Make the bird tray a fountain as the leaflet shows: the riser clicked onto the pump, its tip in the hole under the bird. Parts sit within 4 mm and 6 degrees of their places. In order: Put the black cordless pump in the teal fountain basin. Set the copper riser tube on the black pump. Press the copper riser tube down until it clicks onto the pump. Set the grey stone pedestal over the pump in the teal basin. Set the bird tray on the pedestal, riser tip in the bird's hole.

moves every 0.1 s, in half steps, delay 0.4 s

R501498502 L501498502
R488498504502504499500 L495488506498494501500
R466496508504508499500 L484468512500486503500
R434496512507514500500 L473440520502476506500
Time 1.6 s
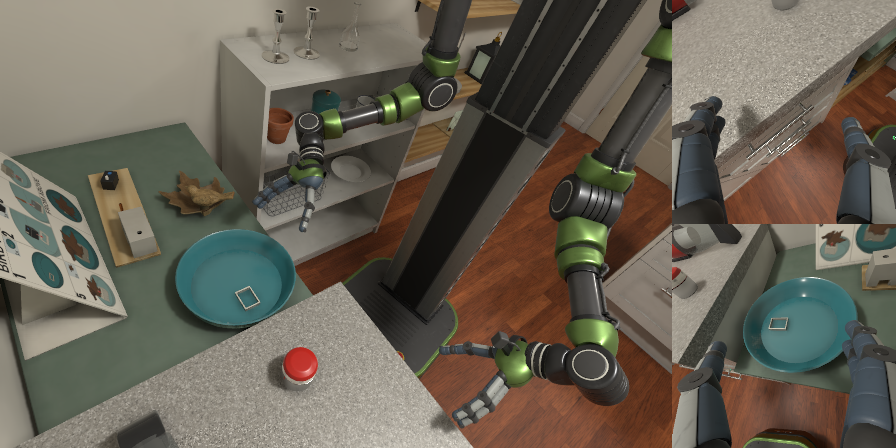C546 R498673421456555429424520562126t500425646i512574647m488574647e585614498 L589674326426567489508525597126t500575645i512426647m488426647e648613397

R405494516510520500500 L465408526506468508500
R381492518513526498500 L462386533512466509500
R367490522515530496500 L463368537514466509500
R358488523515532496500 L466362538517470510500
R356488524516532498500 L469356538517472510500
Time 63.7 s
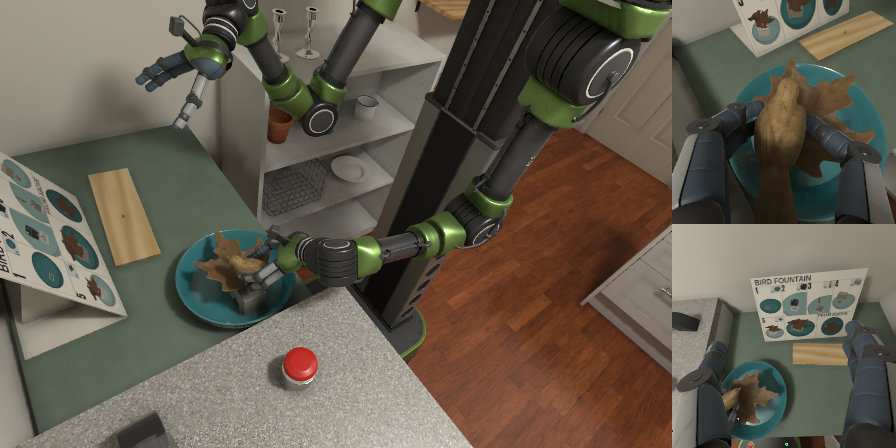C546 R439606415439565455440499580126t500425646i512574647m488574647e511637480 L485682385422563501507507599041t500529644i512471646m488471646e604643406

hold
hold
hold
hold
hold
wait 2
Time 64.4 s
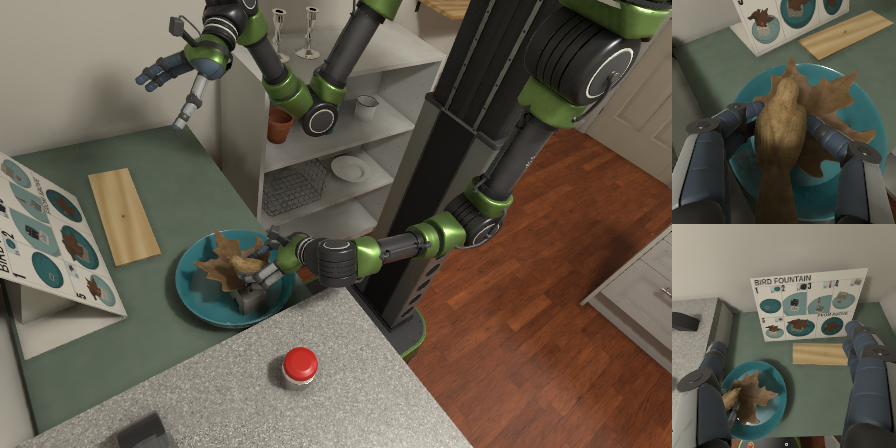C546 R439606415439565455440499580126t500425646i512574647m488574647e511637480 L485682385422563501507507600041t500529644i512471646m488471646e604643406

L503498500t500475492i500522493m500523492
Lt500489498i500509498m500510498
Lt500501500i500499500m500499500
Lt500502500i500498500m500498500
Lt500502500i500497500m500497500
Lt500503500i500496500m500497500
Lt500509500i500490500m500490500
L501500502t500510500m500492500
Lt500506500
hold
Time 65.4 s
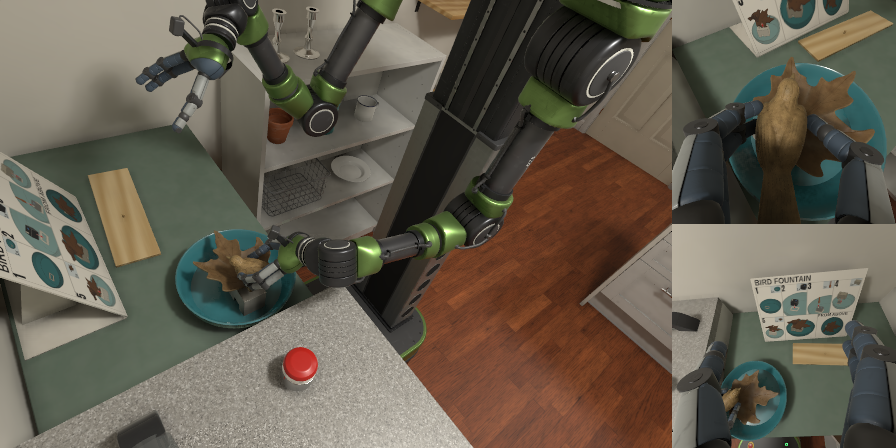C546 R439606415439565455440499580126t500425646i512574647m488574647e511637480 L485682385422563501507507599047t500533645i512469646m488468646e604643406

L501498502
L501480502
L500458500
L503436500
L506428501
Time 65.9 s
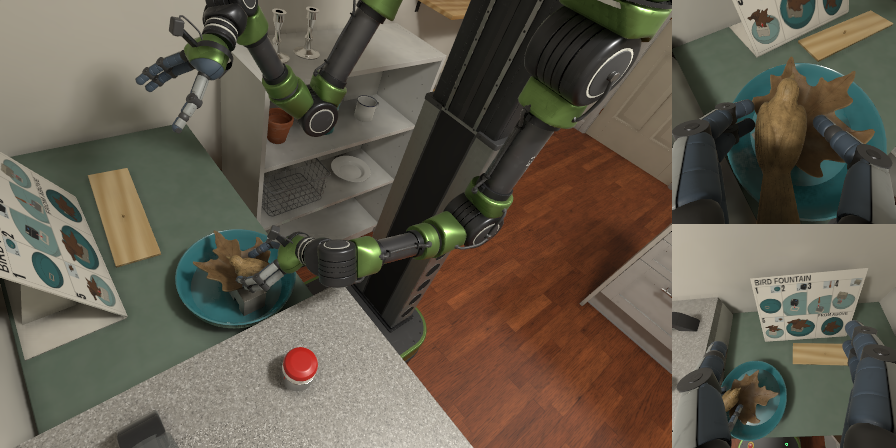C546 R439606415439565455440499580126t500425646i512574647m488574647e511637480 L485682385422563501507507600065t500542645i512460646m488460646e604643406

L519434506
L537442510
L566448518
L591448522
L602450527
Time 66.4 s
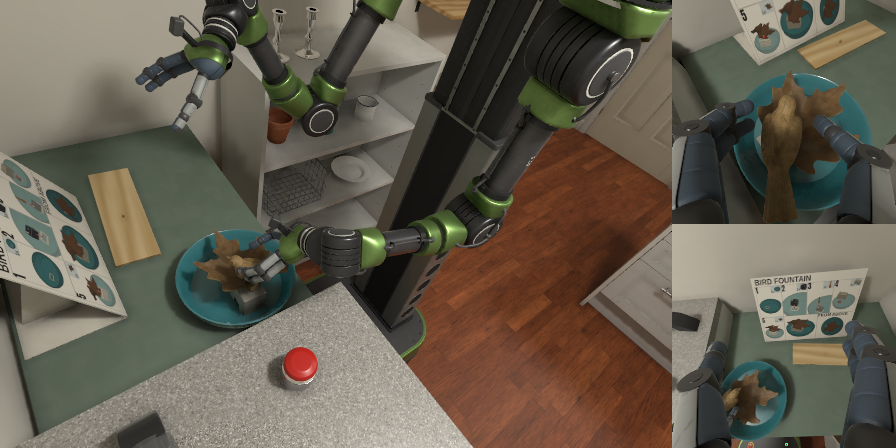C546 R439606415439565455440499580126t500425646i512574647m488574647e511637480 L485673385422563501507507600065t500542645i512460646m488460646e604643406

L598454525
L581462522
L562472516
L537482510
L519492506
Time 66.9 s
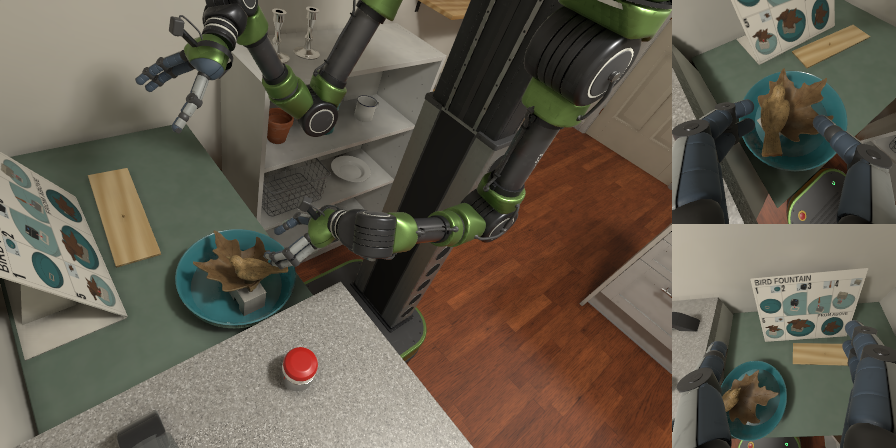C546 R439606415439565455440499580126t500425646i512574647m488574647e511637480 L500662389422563501507507600065t500542645i512460646m488460646e614642412

hold
hold
hold
hold
hold
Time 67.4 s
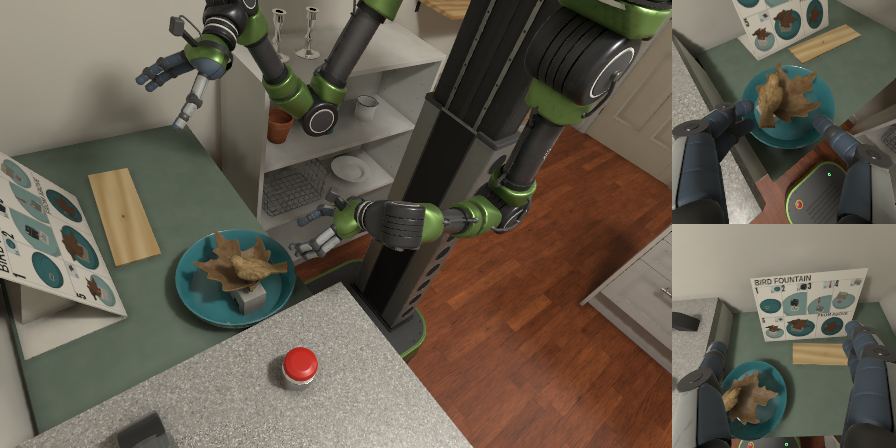C546 R439606415439565455440499580126t500425646i512574647m488574647e510637480 L510657391422563501507507600065t500542645i512460646m488460646e623641418

hold
hold
hold
hold
hold
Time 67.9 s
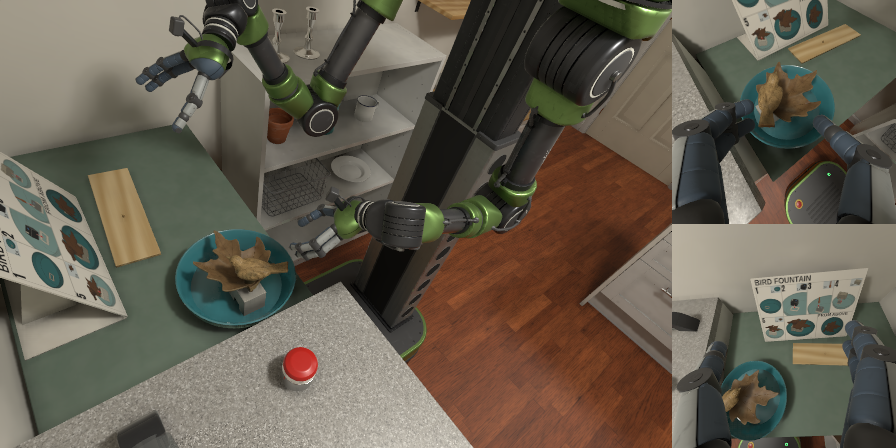C546 R439606415439565455440499580126t500425646i512574647m488574647e510637480 L510657391422563501507507600065t500542645i512460646m488460646e623641418

hold
hold
hold
hold
hold
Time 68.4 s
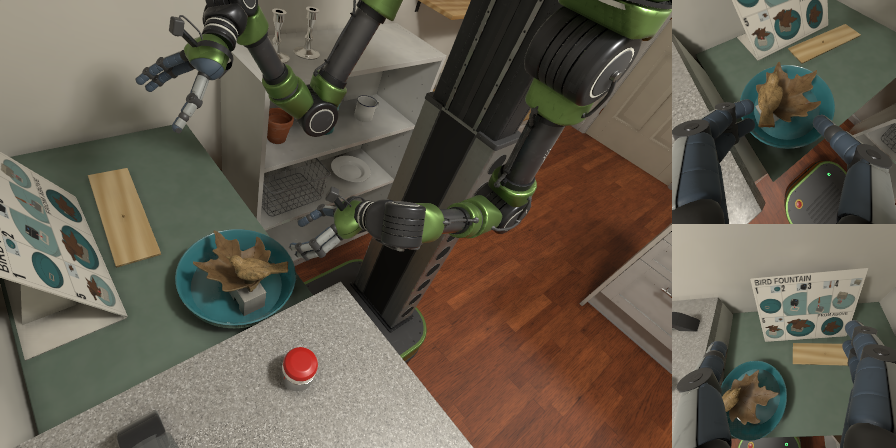C546 R439606415439565455440499580126t500425646i512574647m488574647e510637480 L510657391422563501507507600065t500542645i512460646m488460646e623641418

done
